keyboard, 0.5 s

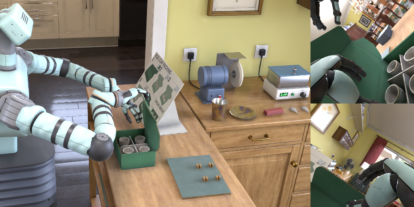R -21 827 1618, 51 71 49, 71 -66 22, 43, tips 13 12 104, 18 68 105, 3 67 105. L -45 973 1711, 44 87 -24, -59 48 65, 50, tips 13 -6 104, 18 -68 105, 3 -68 105. Base. Camera 1106, 2 46 89, 100 -5 0

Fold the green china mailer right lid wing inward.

R> a14 s57 k9 q19 l14 z2 middle 0 1 0 L> d1 r37 w18 i16 e20 l6 x4
